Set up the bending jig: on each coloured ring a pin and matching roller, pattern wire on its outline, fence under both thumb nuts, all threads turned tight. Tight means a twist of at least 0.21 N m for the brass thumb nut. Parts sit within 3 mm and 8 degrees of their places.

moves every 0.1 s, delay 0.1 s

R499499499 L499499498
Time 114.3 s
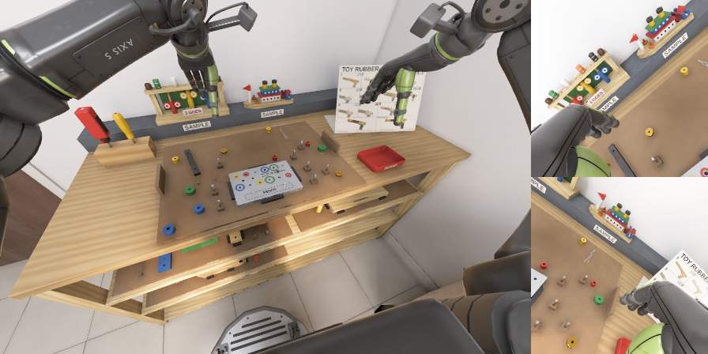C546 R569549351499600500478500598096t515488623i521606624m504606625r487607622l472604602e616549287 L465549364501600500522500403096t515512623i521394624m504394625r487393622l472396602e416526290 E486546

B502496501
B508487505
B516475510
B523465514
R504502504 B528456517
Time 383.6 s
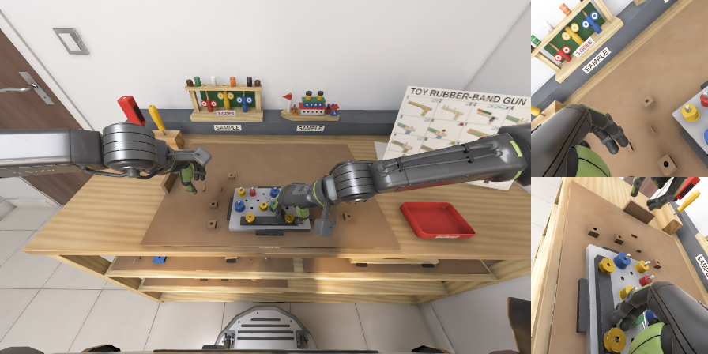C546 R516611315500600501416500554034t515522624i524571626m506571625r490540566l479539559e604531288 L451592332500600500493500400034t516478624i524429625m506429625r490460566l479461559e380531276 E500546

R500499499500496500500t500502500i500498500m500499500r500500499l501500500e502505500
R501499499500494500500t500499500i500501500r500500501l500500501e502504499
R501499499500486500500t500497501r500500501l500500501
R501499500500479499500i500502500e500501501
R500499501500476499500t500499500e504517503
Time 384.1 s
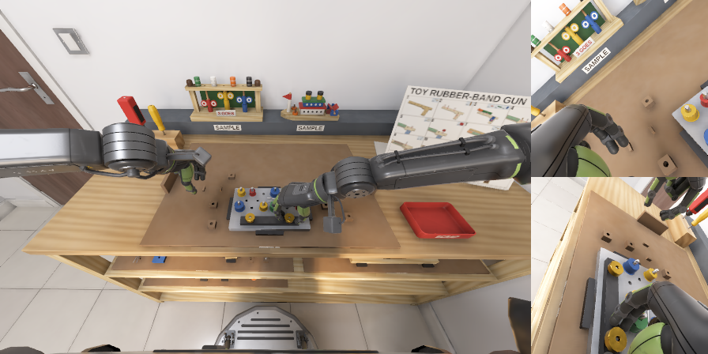C546 R516610315500600501407500538031t515523624i524570626m506570625r490540566l479539560e605531288 L451592332500600500493500400034t516478624i524429625m506429625r490460566l479461559e380531276 E500546

R500500500500474500500
R501500499500470500500
R501500498500465500500
R500500498500461500500
R499500499500456500500
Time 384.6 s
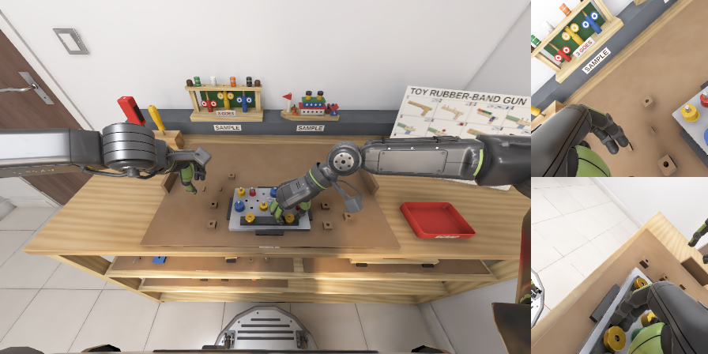C546 R516610314501600501402501481032t515523624i524570625m506570625r490540566l479539560e605543291 L451592332500600500493500400034t516478624i524429625m506429625r490460566l479461559e380531276 E500546

R499500499500450499500e469512524
R499500499500448499500
R499500498500447500500e460506523
R500500498501447500500
R501500498501448499500e458500517
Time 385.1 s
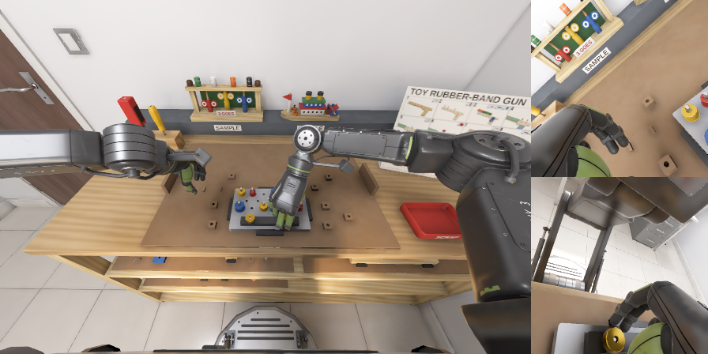C546 R516611314499600501459500409032t515523624i524570625m506570625r490540566l479539560e588551303 L451592332500600500493500400034t516478624i524429625m506429625r490460566l479461559e380531276 E500546

R501500498501447498500
R501498499501447499500e460494511
R500499499501447499500e464485507
R501499499501453499500e471484504
R501499500500472499500
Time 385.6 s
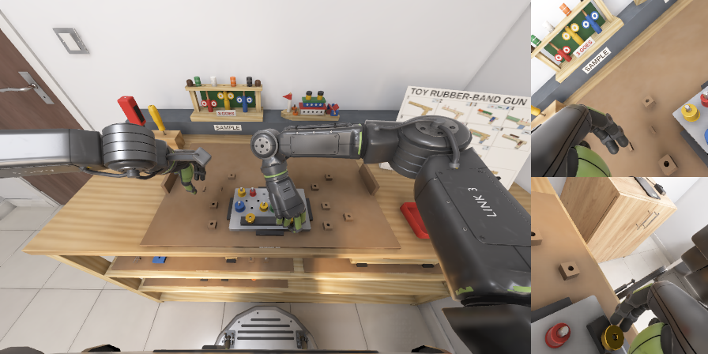C546 R516611314500600501554501416032t515523624i524570625m506570625r490540566l479539560e568548310 L451592332500600500493500400034t516478624i524429625m506429625r490460566l479461559e380531276 E500546

hold
hold
hold
hold
R501499499
R503498500501499500500i500498499
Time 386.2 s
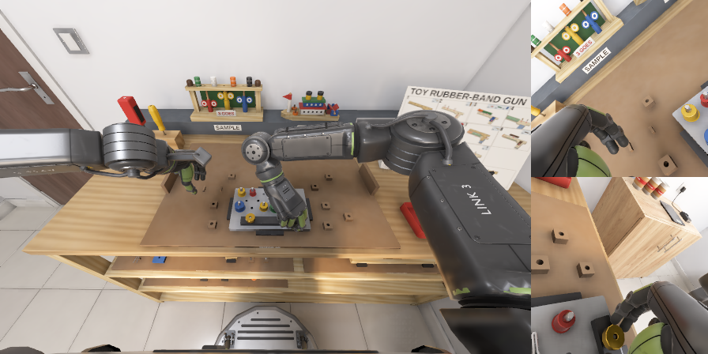C546 R516610314501600501567500425033t515523624i523571626m506570625r490540566l479539560e564546310 L451592332500600500493500400034t516478624i524429625m506429625r490460566l479461559e380531276 E500546

R504498501t500505500m500495500
R504498501500498501500t500509500i500499500
R502499500500497501500t500504500i500501500m500495500
R501499499500498500500t500498500m500495500
Rt501505499i500497500m500496499
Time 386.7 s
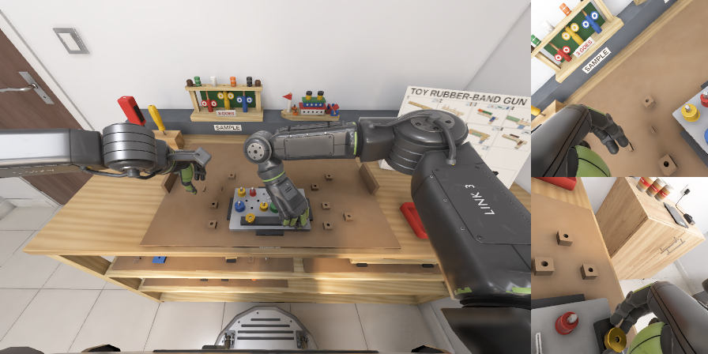C546 R517610315500600501569501428026t515528624i523570625m506566625r490540566l479539560e565545310 L451592332500600500493500400034t516478624i524429625m506429625r490460566l479461559e380531276 E500546

Rt502519494i499491498m499491496r500500497l500500498
Rt502524492i499488497m499489494l501500497
Rt501515496i500495499m500493497r500500497
R502499499500503500500t501516495i500497499m500492496r500500497l501501497
R502499499500522500500t501519494i499495499m500490496r500500497e507500499
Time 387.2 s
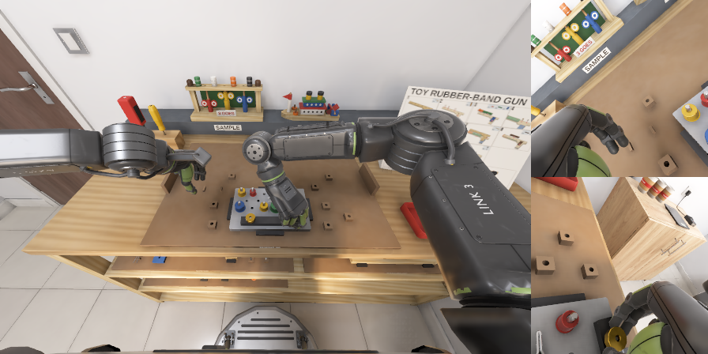C546 R517610315500600501569501428020t516530624i523565624m506565625r490540563l479539557e565545310 L451592332500600500493500400034t516478624i524429625m506429625r490460566l479461559e380531276 E500546

R502499499500543501500t502522492i499494498m500488495l500500498
R502499499500552501500t502525491i499492498m500487495r500500497l500500498e530502494
R502499499500554501500t503528489i499490497m499485494l500500498
R502498499500553500500t503529488m499484493r500501497l500501498e539502488
R502499500500554501500t504531487i498488496m499482492l500501498e541501485
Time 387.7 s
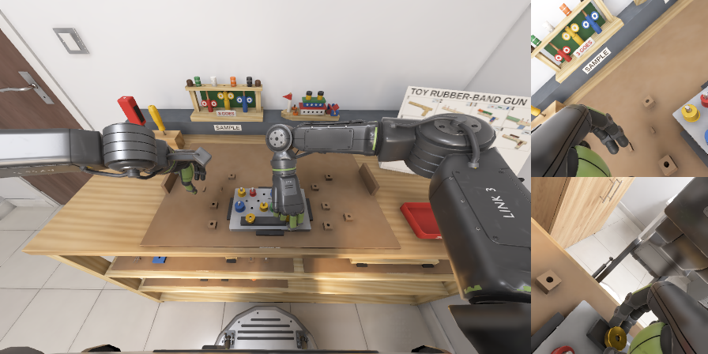C546 R517610315500600501504501400019t515530623i523564624m506565625r490540559l479540554e576546307 L451592332500600500493500400034t516478624i524429625m506429625r490460566l479461559e380531276 E500546

R502499500500554501500
R502498500500554501500t504530488i498487496r500501499l500501499e541494478
R502498501501553501500 L501499499
R502498501501553501500e534484474
R502498501501549502500r499501499
